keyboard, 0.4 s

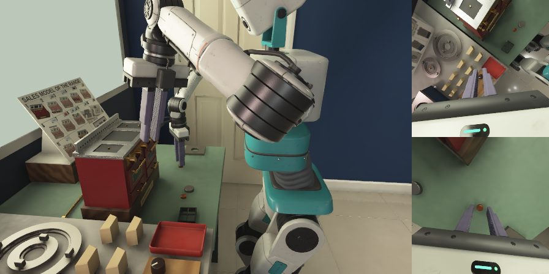R -120 561 1079, 0 100 0, -40 0 91, 38. L -129 230 570, -20 98 2, 77 14 62, 14. Base. Camera 592, 0 38 92, 100 1 0

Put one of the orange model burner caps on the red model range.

R> f14
